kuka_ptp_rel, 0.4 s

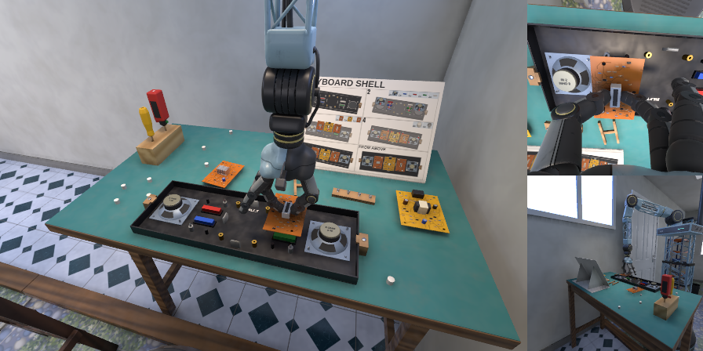R joints 24 70 -3 114 -38 -5 -90, 503 -228 91, 0 0 -100, -22 97 0, 12, tips 0 -19 175, 30 101 174, 0 17 177, -30 95 176. Torso joints 909. Base. Camera 87 -413 523, 69 41 -60, 48 -88 -4

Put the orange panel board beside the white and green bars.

PTP_REL {A1 -1.24, A2 2.58, A3 -1.40, A4 -1.18, A5 0.55, A6 -1.91, A7 0.42}
GRIP(0.4)
SET_index({index_x 0.0, index_y -3.7, index_z 1.5})
